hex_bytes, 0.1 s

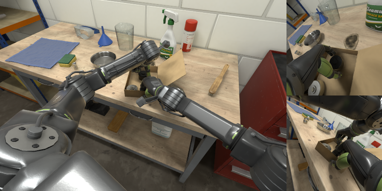R 2 473 474, -28 89 36, -26 -44 86, 9, tips 15 32 124, 21 55 126, 4 57 125, -13 53 122, -28 58 109. L 1 473 615, 14 99 10, 60 -1 -80, 72, tips 15 -4 124, 23 -90 126, 6 -90 125, -10 -40 66, -22 -39 60. Camera 505, 0 72 69, 100 0 0

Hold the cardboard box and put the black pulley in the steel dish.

7FB804801800800800EFC8008008008018268048007EB80080080080080C7EA8007FE80281F800800800415800800800800800800800800800800800800800800800
